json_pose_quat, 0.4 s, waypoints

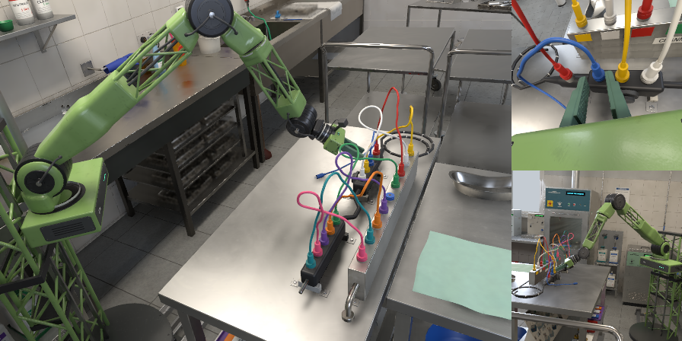R 1069 -106 106, 75 -39 -54, -46 -89 -1, 28. Base. Camera 510 -1183 829, 14 84 -53, 96 -24 -12
{"arm": {"position": [1.069, -0.106, 0.106], "rotation": [0.112, 0.852, -0.212, 0.465], "gripper": 0.028}, "base": [0.000, 0.000, 0.000]}

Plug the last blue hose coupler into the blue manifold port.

{"arm": {"position": [1.005, -0.048, 0.121], "rotation": [0.017, 0.934, -0.132, 0.333]}}
